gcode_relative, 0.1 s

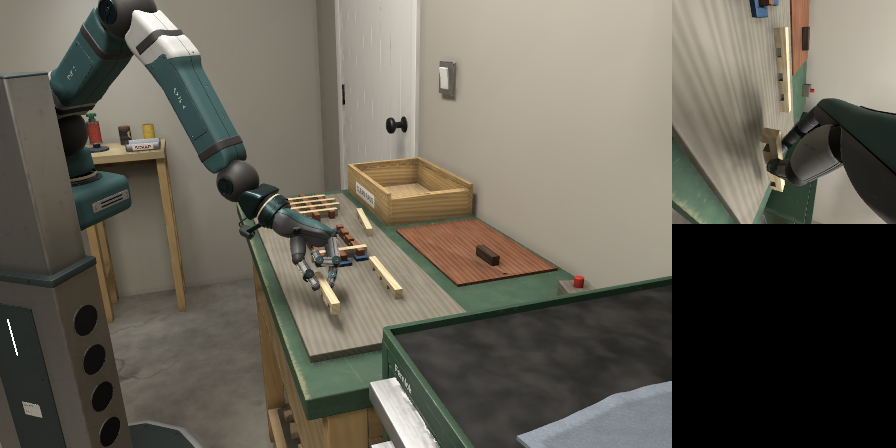R -56 -625 61, -58 -40 -71, 57 -82 0, 2, tips 15 34 124, 16 58 125, 6 44 68. Base. Camera -844 -923 465, 89 31 -34, 31 -95 -4

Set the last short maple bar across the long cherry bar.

G91 G1 X14.1 Y-16.0 Z-0.2 A0.0 B0.0 C1.4 S0.0
